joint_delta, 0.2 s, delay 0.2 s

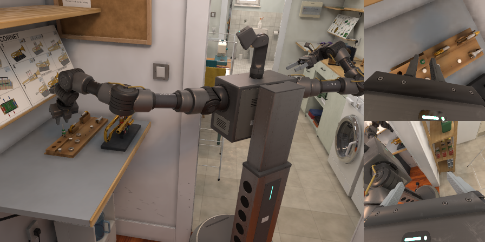R joints 88 124 -42 125 -61 77 -92, 196 -428 301, 32 81 -49, 87 -46 -18, 110. L joints 25 99 -16 61 -69 14 -106, 397 830 114, 54 11 -83, 21 -98 0, 29. Torso joints 714. Base. Camera -888 944 699, 78 -46 -43, -49 -87 5

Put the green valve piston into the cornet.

R500501500500500501498500 L556485428506519494502499 B500500500
